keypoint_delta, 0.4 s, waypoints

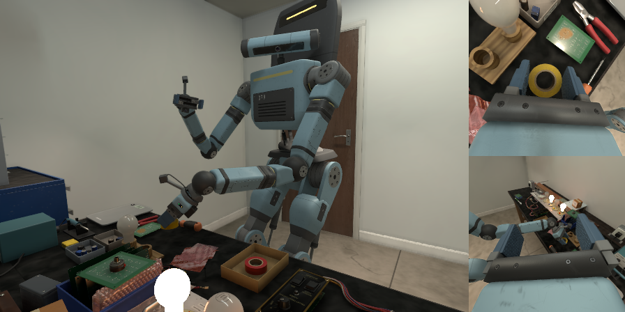R -187 -94 1123, 35 7 -93, -91 -20 -36, 94. L -228 303 820, -73 68 9, 13 0 99, 57. Camera 379, 0 13 99, 100 3 0

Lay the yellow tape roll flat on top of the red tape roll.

R500500500 L620493435480499448518500461
